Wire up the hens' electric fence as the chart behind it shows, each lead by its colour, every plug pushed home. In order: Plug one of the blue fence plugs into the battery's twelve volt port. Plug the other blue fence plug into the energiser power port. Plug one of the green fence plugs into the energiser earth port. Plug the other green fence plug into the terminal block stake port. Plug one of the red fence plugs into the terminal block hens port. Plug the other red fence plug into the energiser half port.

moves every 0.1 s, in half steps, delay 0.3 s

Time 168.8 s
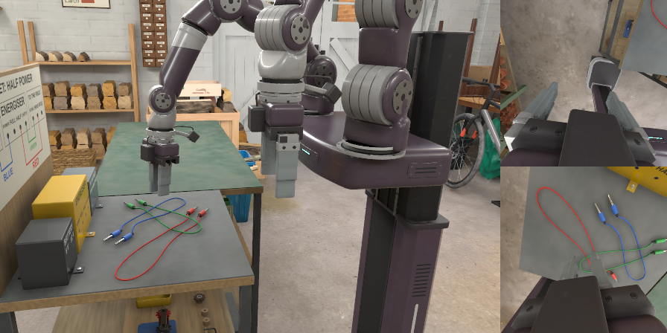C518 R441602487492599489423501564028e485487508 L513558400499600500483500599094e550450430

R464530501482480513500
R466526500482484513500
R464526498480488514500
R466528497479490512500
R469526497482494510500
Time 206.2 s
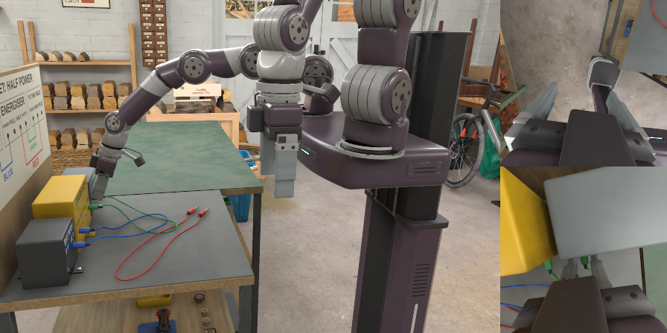C518 R393616528468595493479500598028e467520532 L513558400500600500483500598094e550450430

R566482500500544483500
R569488501499558481500
R569490501497564482500
R569494501497568485500
R566496500496570488500
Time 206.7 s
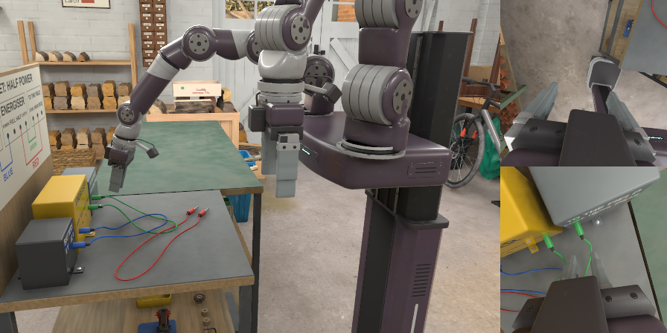C518 R410611528478598503516501599028e471505529 L513558400500600500483500599094e550450430

R563498500498570494500
R559498500500570497500
R558500499502570499500
R558500499500570500500
R558502499503568500500
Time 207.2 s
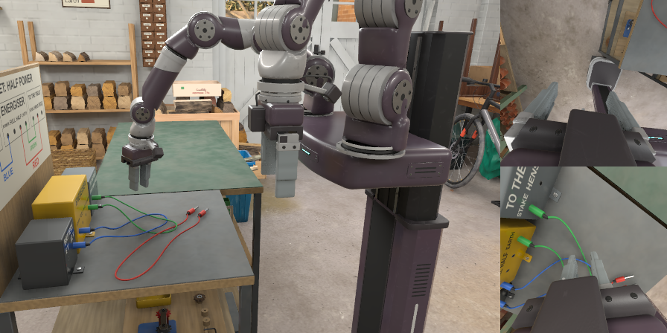C518 R426610528488599510572501569028e474498526 L513558400500600500483500599094e550450430

R556504500506566501500
R556506503508564501500
R556506503510564500500
R559508500514566500500
R562512501519566499500
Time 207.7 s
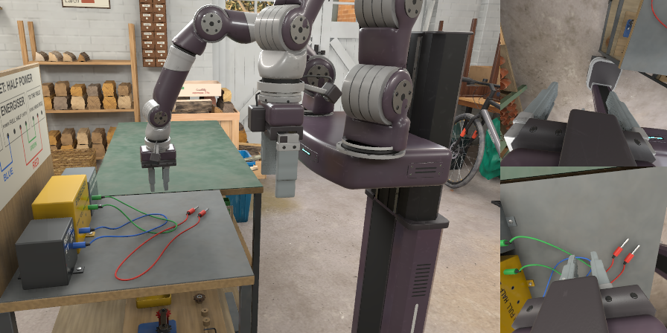C518 R441611528496598519599501514028e478495522 L513558400500600500483500599094e550450430

R561518504522556497500
R556522503521544495500
R540524501515524494500
R523522501508508497500
R510512503
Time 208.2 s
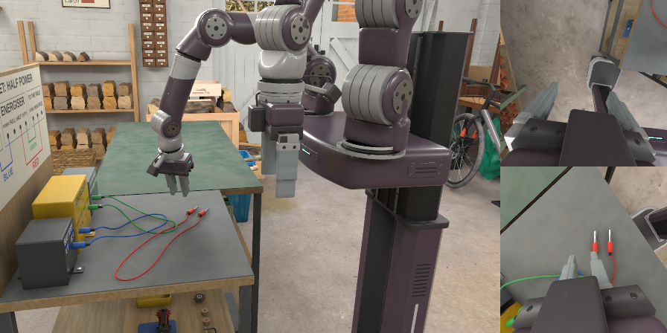C518 R455616528510594533594501467028e480500516 L513558400500600500483500599094e550450430

R503504500
R503500500500500500500
hold
hold
R503508498502502499500
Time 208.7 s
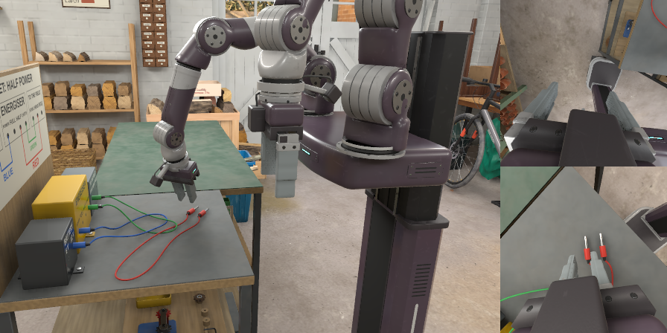C518 R458619528513592536593501464028e479503515 L513558400500600500483500599094e550450430

R506520498502504499500
R506530498500506497500
R507536500500506497500
R506534501500504500500
R503526500
